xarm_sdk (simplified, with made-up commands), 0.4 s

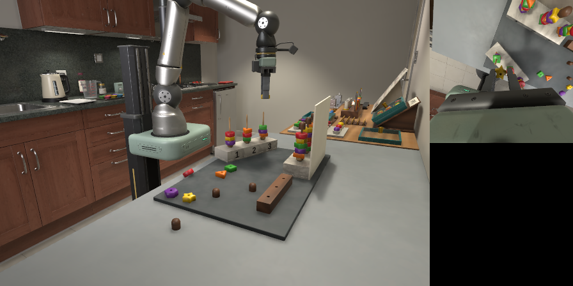R 454 7 209, 0 0 -100, 47 -88 0, 25. Base. Camera 761 -892 314, -47 84 -28, 87 49 -2
arm.set_servo_cartesian([454.2, 6.7, 208.6, 179.7, -0.1, 28.1])
arm.set_gripper_position(197)
base.move(0.0, 0.0, 0.0)

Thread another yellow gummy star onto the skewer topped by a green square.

arm.set_servo_cartesian([450.8, 19.0, 211.9, 180.1, 0.2, 28.5])
arm.set_gripper_position(184)
